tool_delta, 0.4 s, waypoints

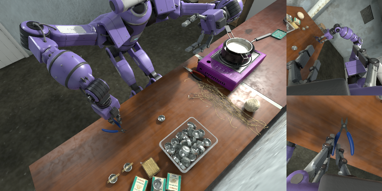R -216 700 362, 0 100 0, -62 0 -78, 11. L 152 430 594, -83 14 -55, -32 -92 24, 110. Camera 801, -8 81 58, 100 10 0

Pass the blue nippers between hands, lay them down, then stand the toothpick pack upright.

R493509571500500500497 L500500500
